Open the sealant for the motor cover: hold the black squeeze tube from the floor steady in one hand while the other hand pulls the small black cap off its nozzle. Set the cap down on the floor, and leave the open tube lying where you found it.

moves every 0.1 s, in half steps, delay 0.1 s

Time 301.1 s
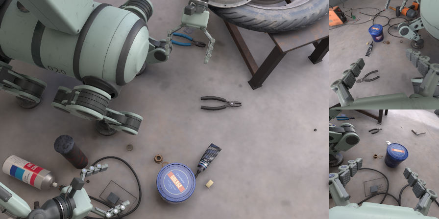C565 R464730294570556544555497417116e366647311 L515715392479554419403499525116e449670472

R593482539474492518460
R595484540474492518460
R596488542474490518460e566500447
R595494540474488518500e581524471
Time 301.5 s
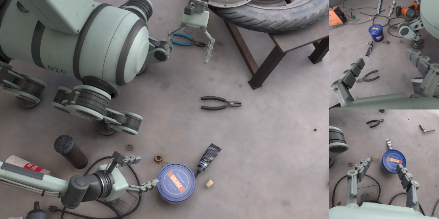C565 R484727303558573536561489422075e373643299 L515715392479554419403499525116e449670472

R597500540475490520500
R594510538475490520500
R592522537475488520500
R587538535476488521500
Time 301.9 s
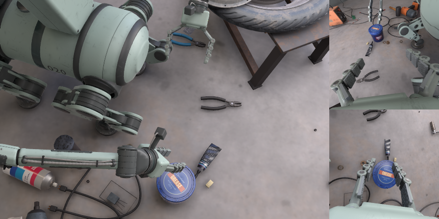C565 R506728312544586525570484430051e393652297 L515715392479554419403499525116e449670472

R582552532478488521500
R565568528480488520500
R548580521480488520500
R528578513481488519500
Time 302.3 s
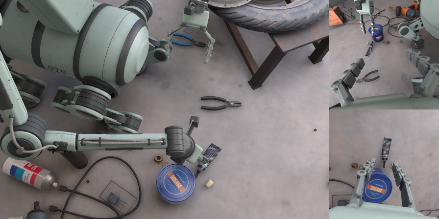C565 R522742319527595513579486440051e421660306 L515715392479554419403499525116e449670472

R513570508486490515500
R505556502489494510500
R503540501492496507500
R503520501
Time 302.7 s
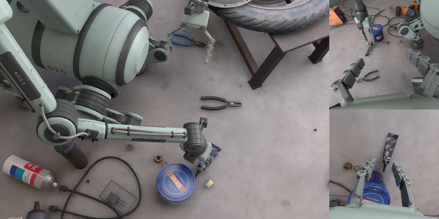C565 R526756321515599504584489447052e437662315 L515715392479554419403499525116e448670472

hold
R498502501
hold
hold
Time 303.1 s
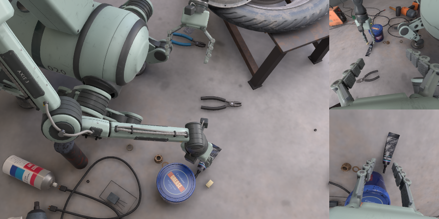C565 R526757321515599503584489447051e439662316 L515715392479554419403499525116e448670472

hold
R511516500
R522532501
R525540499500502500500
R521544499
